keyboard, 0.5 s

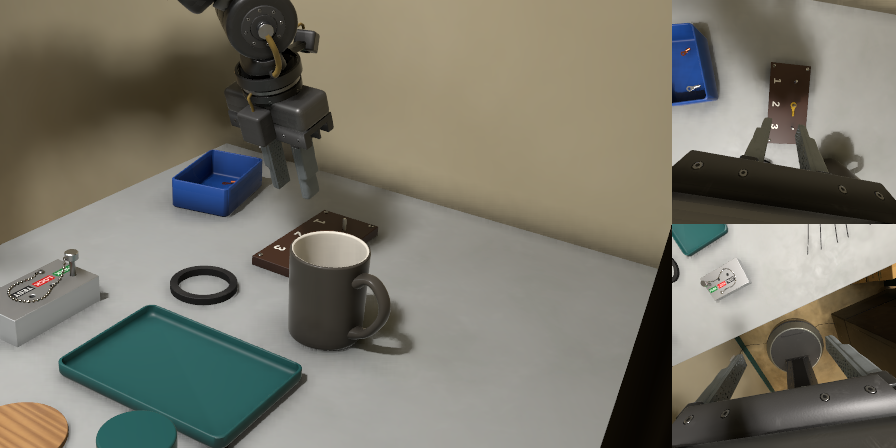R -455 265 770, 0 100 0, -68 0 -74, 110. L -22 396 924, 22 95 22, 77 -3 -63, 34. Camera 1304, 3 44 90, 100 -6 0

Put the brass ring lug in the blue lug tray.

L> d18 f17 w4 i2 e10
